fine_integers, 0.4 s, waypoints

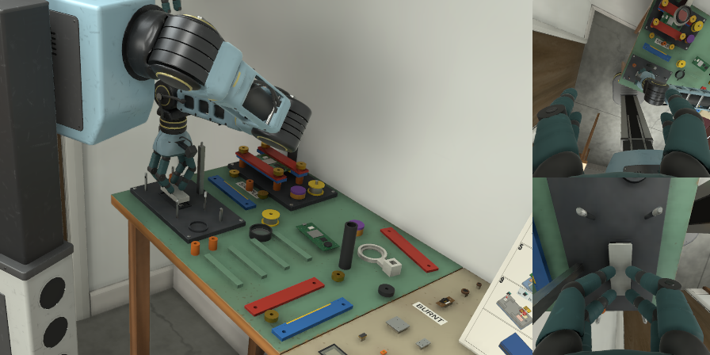R 346 -6 50, 0 0 -100, -93 38 0, 12, tips 19 -15 131, 19 13 131, -19 13 131, -19 -15 131. L 398 108 439, 0 0 -100, 0 -100 0, 112, tips 19 66 131, 19 -66 131, -19 -66 131, -19 66 131. Base. Camera -737 -825 759, 79 42 -45, 50 -86 8
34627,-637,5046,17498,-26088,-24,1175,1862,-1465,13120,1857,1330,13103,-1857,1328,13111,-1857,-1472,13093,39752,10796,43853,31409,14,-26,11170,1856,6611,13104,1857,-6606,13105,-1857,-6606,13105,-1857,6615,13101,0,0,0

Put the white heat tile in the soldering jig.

34608,-709,3670,17536,-26062,-27,0,1860,181,12369,1857,-915,11932,-1857,-913,11937,-1857,772,11924,39746,10784,43856,31413,15,-32,11170,1856,6611,13104,1857,-6606,13105,-1857,-6606,13105,-1857,6615,13101,1,2,2
